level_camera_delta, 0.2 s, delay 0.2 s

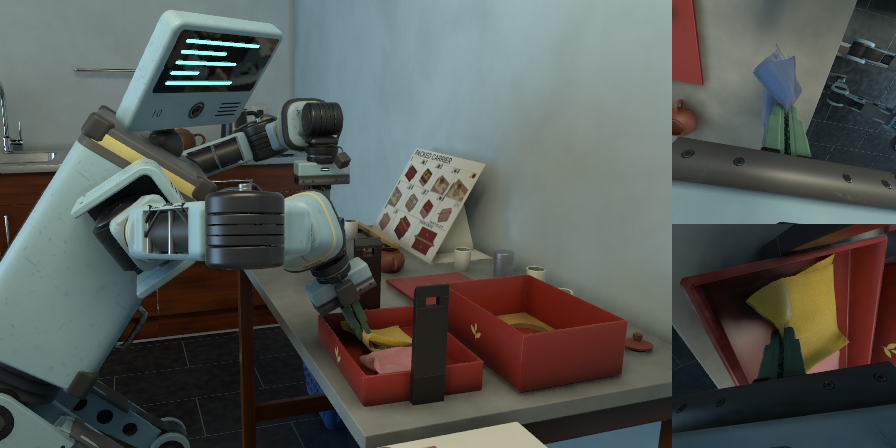R 49 438 1073, 41 90 13, 86 -43 28, 3. L -30 287 1338, -1 100 1, -95 0 -31, 3. Base. Camera 479, 0 22 98, 100 -1 0

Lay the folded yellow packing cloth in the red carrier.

R490510497501500498497 L500500500500500500498 B500500500
